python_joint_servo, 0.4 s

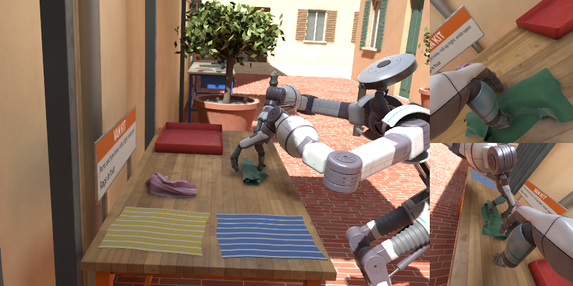R joints 118 61 -70 123 92 -56 0, 658 -112 952, 10 14 -99, 48 86 17, 59, tips 21 18 153, 30 98 155, 6 98 155. L joints 115 45 -73 119 52 -90 69, 741 103 883, 0 0 -100, -100 -1 0, 78, tips 21 -9 153, 30 -107 155, 5 -107 155. Torso joints 271. Base. Camera 881 1900 1459, 0 -97 -26, -100 -2 4
right.servo_j([2.056, 1.062, -1.217, 2.140, 1.602, -0.979, 0.007])
right.gripper.move(0.059)
right.move_thumb(0.021, 0.018, 0.153)
right.move_index(0.030, 0.098, 0.155)
right.move_middle(0.006, 0.098, 0.155)
left.servo_j([2.009, 0.779, -1.270, 2.070, 0.904, -1.568, 1.210])
left.gripper.move(0.078)
left.move_thumb(0.021, -0.009, 0.153)
left.move_index(0.030, -0.107, 0.155)
left.move_middle(0.005, -0.107, 0.155)
torso.move(0.271)
base.move(0.000, 0.000, 0.000)

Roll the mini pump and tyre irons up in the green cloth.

right.servo_j([2.049, 1.077, -1.208, 2.137, 1.629, -0.978, -0.012])
right.gripper.move(0.060)
left.servo_j([1.993, 0.782, -1.275, 2.073, 0.887, -1.557, 1.212])
left.move_thumb(0.021, -0.008, 0.153)
left.move_middle(0.006, -0.107, 0.155)
